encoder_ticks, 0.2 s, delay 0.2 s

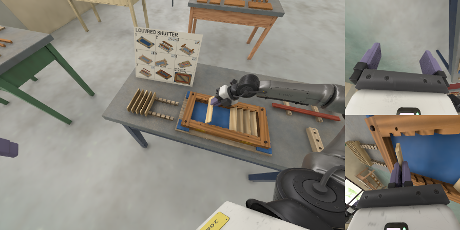R joints 54 95 -70 124 -89 44 76, 401 -421 93, 41 34 -85, -64 -55 -53, 5. L joints 117 56 -103 102 107 -97 45, 500 323 290, 0 0 -100, 0 -100 0, 94. Torso joints 308. Base. Head -33 60. Camera 216 -36 588, 42 -27 -87, -55 -84 0
2666,3128,1253,3455,1038,2552,2909,5,3383,2687,878,3203,3264,945,2557,94,308,0,0,2048,1672,2730

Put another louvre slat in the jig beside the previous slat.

2771,3313,1030,3425,1423,2411,2417,0,3383,2687,878,3202,3263,945,2557,94,308,0,0,2048,1672,2730
